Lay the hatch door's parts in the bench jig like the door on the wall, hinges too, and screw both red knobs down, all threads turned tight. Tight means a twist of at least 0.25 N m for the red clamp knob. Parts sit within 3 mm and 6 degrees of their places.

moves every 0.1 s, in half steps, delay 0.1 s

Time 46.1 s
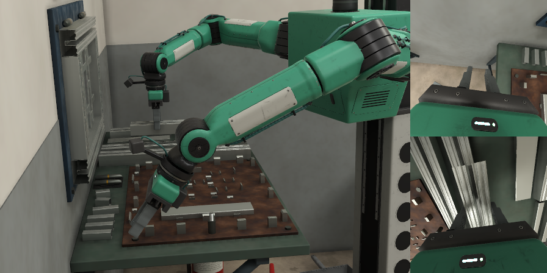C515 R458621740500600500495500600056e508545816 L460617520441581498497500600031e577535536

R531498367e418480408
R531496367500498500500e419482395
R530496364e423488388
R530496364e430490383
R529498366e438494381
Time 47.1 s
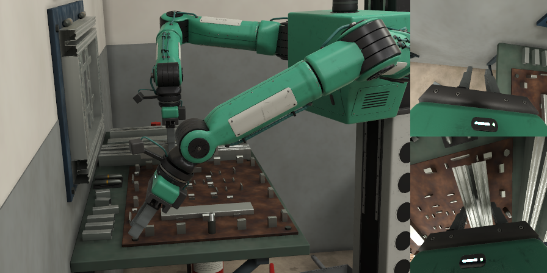C515 R474621671500600500494500600056e475539760 L461617520441581499497500600031e577535536

R528498368e492510367
R528496368e502508366
R528494368e511510366
R528496368498498499500e519514367
R527496369
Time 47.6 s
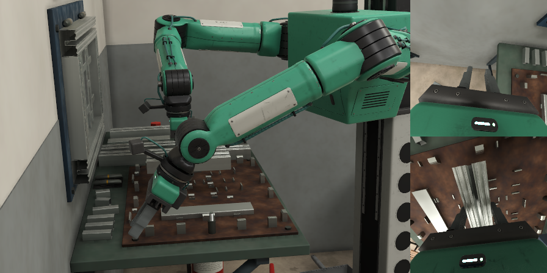C515 R481621636500600501493499600056e474540725 L461617520441581499497500600031e577535536

R525496370
R527496369499498502500
R527496369e560522370
R526498371e571526370
R523512385e575536384
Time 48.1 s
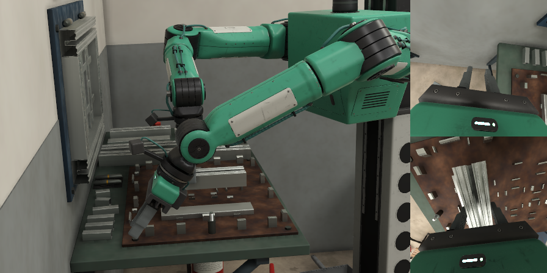C515 R489621598500600501492499600056e489547685 L461617520441581499497500600031e577535536

R519528402e579544396
R511532432
R507530462
R498516487
R497504501
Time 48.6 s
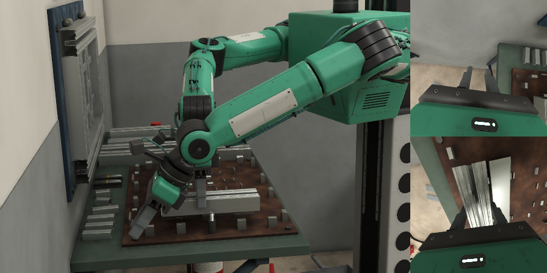C515 R494628578499600501491499600056e501554669 L461617520441581499497500600031e577535536

hold
hold
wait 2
R501496505
R500496507
hold
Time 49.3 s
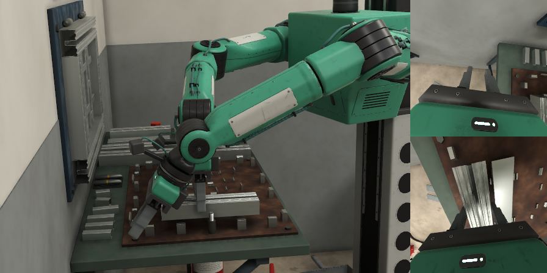C515 R493629578499600501491499600056e502555669 L461617520441581499497500600031e577535536

hold
hold
R501498503498498499500
R501502503
R501506505
R502508504
